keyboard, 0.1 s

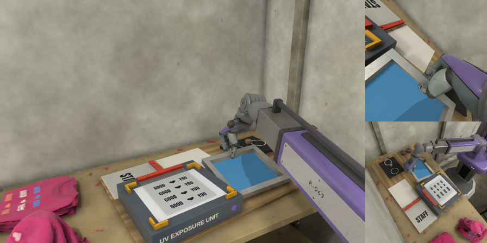R 156 448 911, 4 100 -6, -53 7 84, 15, tips 17 30 123, 20 61 122, 4 60 122, -12 58 119, -27 59 108. Base. Camera 531, -1 33 94, 100 4 0

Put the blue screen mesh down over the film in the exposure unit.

> r19 x15
